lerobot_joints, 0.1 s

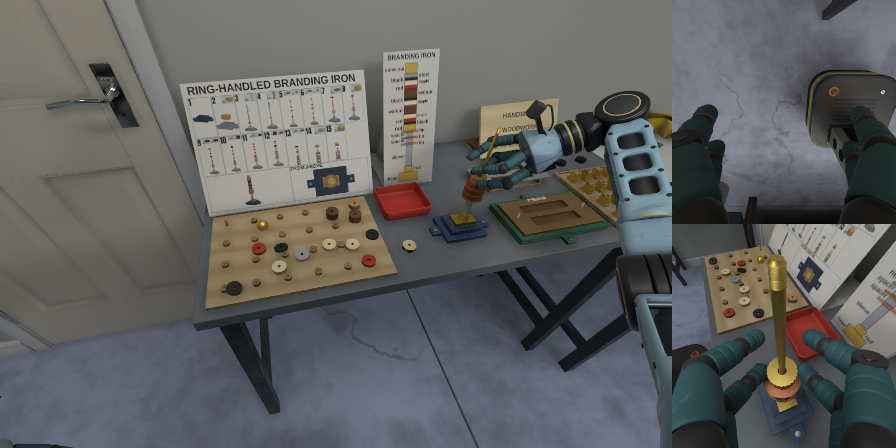R joints 54 48 -9 50 94 -102 13, 570 -402 947, 31 78 -54, 93 -37 0, 32, tips 19 -24 131, 19 24 131, -19 19 132, -19 -23 132. L joints 85 114 -105 144 -105 76 -59, 251 369 789, 0 0 -100, 0 -100 0, 112, tips 19 66 131, 19 -66 131, -19 -66 131, -19 66 131. Torso joints 599. Base. Head -12 45. Camera 132 -17 1302, 69 -15 -71, -21 -98 0
{"right_j1.pos": 53.6, "right_j2.pos": 47.5, "right_j3.pos": -8.5, "right_j4.pos": 49.9, "right_j5.pos": 94.4, "right_j6.pos": -101.9, "right_j7.pos": 13.0, "right_grip.pos": 29, "right_thumb_x.pos": 18.6, "right_thumb_y.pos": -24.1, "right_thumb_z.pos": 131.0, "right_index_x.pos": 18.6, "right_index_y.pos": 24.0, "right_index_z.pos": 131.2, "right_middle_x.pos": -18.6, "right_middle_y.pos": 19.1, "right_middle_z.pos": 132.1, "right_ring_x.pos": -18.6, "right_ring_y.pos": -22.8, "right_ring_z.pos": 132.4, "left_j1.pos": 84.6, "left_j2.pos": 113.9, "left_j3.pos": -105.2, "left_j4.pos": 143.5, "left_j5.pos": -105.1, "left_j6.pos": 76.4, "left_j7.pos": -58.9, "left_grip.pos": 100, "left_thumb_x.pos": 18.6, "left_thumb_y.pos": 66.1, "left_thumb_z.pos": 131.0, "left_index_x.pos": 18.6, "left_index_y.pos": -66.1, "left_index_z.pos": 131.0, "left_middle_x.pos": -18.6, "left_middle_y.pos": -66.1, "left_middle_z.pos": 131.0, "left_ring_x.pos": -18.6, "left_ring_y.pos": 66.1, "left_ring_z.pos": 131.0, "t1.pos": 599.2, "forward.pos": 0.0, "left.pos": 0.0, "turn_left.pos": 0.0, "pan.pos": -11.9, "tilt.pos": 44.9}

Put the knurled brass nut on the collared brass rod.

{"right_j1.pos": 53.3, "right_j2.pos": 47.5, "right_j3.pos": -8.5, "right_j4.pos": 49.8, "right_j5.pos": 94.4, "right_j6.pos": -101.8, "right_j7.pos": 12.7, "right_grip.pos": 29, "right_thumb_x.pos": 18.6, "right_thumb_y.pos": -24.1, "right_thumb_z.pos": 131.0, "right_index_x.pos": 18.6, "right_index_y.pos": 24.0, "right_index_z.pos": 131.2, "right_middle_x.pos": -18.6, "right_middle_y.pos": 14.6, "right_middle_z.pos": 131.0, "right_ring_x.pos": -22.6, "right_ring_y.pos": -19.0, "right_ring_z.pos": 131.5, "left_j1.pos": 84.6, "left_j2.pos": 114.0, "left_j3.pos": -105.2, "left_j4.pos": 143.5, "left_j5.pos": -105.1, "left_j6.pos": 76.4, "left_j7.pos": -58.9, "left_grip.pos": 100, "left_thumb_x.pos": 18.6, "left_thumb_y.pos": 66.1, "left_thumb_z.pos": 131.0, "left_index_x.pos": 18.6, "left_index_y.pos": -66.1, "left_index_z.pos": 131.0, "left_middle_x.pos": -18.6, "left_middle_y.pos": -66.1, "left_middle_z.pos": 131.0, "left_ring_x.pos": -18.6, "left_ring_y.pos": 66.1, "left_ring_z.pos": 131.0, "t1.pos": 599.2, "forward.pos": 0.0, "left.pos": 0.0, "turn_left.pos": 0.0, "pan.pos": -11.9, "tilt.pos": 44.9}
